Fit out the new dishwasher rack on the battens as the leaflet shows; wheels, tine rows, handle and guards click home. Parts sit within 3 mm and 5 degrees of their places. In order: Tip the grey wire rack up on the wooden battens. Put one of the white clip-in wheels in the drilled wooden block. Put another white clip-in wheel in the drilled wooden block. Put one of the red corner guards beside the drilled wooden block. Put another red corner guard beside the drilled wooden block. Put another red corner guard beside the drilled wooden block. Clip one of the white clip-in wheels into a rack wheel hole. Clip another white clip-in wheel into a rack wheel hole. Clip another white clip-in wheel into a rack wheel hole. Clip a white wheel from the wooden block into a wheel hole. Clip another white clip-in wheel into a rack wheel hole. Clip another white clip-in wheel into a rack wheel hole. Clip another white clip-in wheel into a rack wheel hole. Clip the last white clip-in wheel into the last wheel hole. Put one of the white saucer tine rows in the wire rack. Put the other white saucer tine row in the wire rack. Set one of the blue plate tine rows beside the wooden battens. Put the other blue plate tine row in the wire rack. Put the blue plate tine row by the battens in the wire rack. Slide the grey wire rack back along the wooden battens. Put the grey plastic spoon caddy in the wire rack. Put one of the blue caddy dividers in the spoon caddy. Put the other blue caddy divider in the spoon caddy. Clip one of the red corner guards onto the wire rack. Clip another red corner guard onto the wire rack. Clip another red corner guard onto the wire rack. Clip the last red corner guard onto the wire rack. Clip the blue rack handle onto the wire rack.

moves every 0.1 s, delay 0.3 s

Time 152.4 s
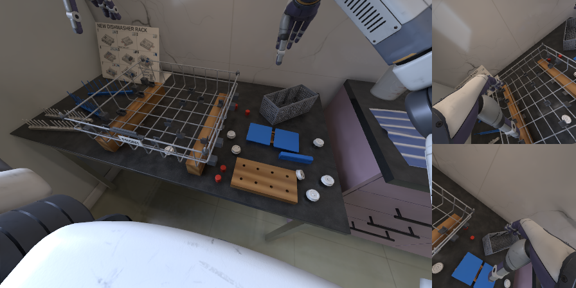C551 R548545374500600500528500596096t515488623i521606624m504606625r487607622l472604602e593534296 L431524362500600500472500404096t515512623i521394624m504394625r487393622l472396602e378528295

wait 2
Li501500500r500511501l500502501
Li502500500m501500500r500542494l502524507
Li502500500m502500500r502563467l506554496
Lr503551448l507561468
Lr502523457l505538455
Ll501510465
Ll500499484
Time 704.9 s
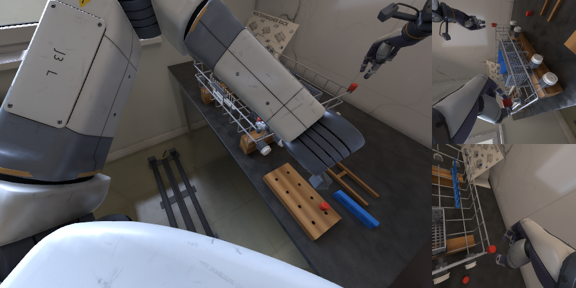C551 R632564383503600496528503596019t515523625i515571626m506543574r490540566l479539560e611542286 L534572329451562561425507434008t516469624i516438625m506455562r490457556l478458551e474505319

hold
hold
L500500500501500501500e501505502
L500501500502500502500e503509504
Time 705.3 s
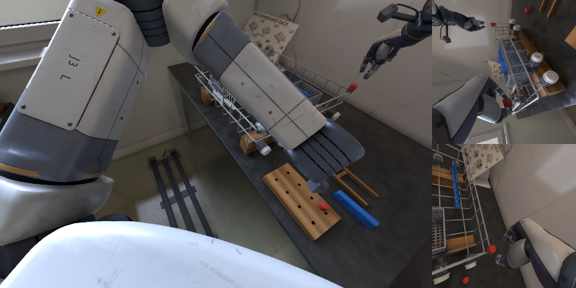C551 R632564383503600496528503596019t515523625i515571626m506543574r490540566l479539560e611542286 L534573329450559563425507434008t516469624i516438625m506455562r490457556l478458551e476507319

L500502500503500503500e506509503
L501503499503500504500e508509502
L501504499503500504500e507510503
L500505500502500503500e505511504
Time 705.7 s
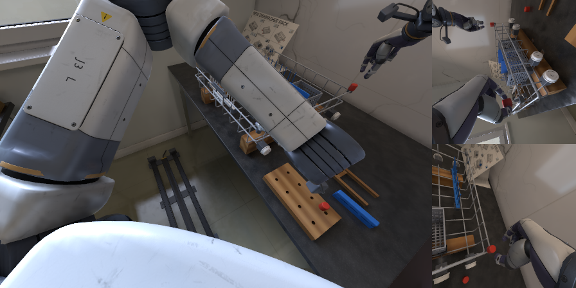C551 R632564383503600496528503596019t515523625i515571626m506543574r490540566l479539560e611542285 L534573329448556565425507434008t516469624i516438625m506455562r490457556l478458551e477509320

L500506500e503511505
L500506500e501512506
L500507500e501513506
L500509500e501514506
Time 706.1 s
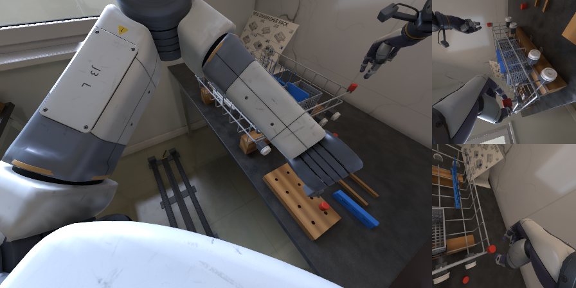C551 R632564383503600496528503596019t515523625i515571626m506543574r490540566l479539560e611542286 L534574329446552566425506434008t516469624i516438625m506455562r490457556l478458551e479513322

L500509500e501514506
L499505501e499511505
Le499506503
hold
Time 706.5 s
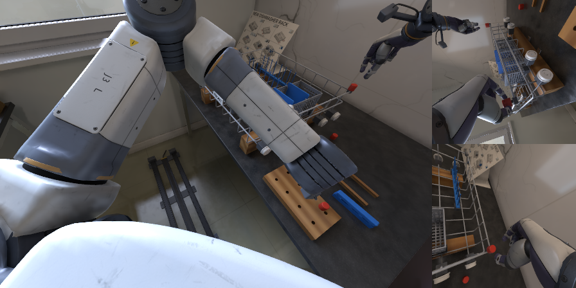C551 R632564383503600496528503596019t515523625i515571626m506543574r490540566l479539560e611542286 L534577328446551567425506434007t516469624i516438625m506455562r490457556l478458551e480518324

hold
hold
L500500500t501495499i501506498e500504501
Lt501500500i500500501e499507503
L500500500t500502500i500498500
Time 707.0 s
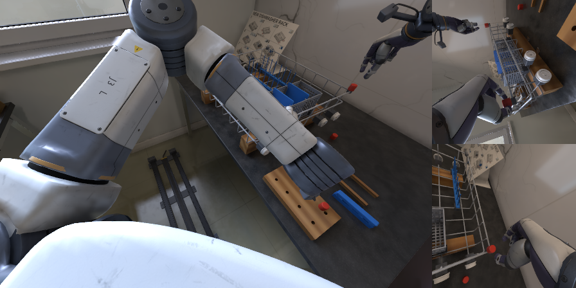C551 R632564383503600496528503596019t515523625i515571626m506543574r490540566l479539560e611542286 L534578329446551567425506434007t516469624i516438625m506455562r490457556l478458551e480522325

Lt500504500i500496500
Lt500507500i500493499m500500502r500501502l500501501
Lt500506500m500501507r500502505l501502505
Li499496500m500502508r500501504l500501504
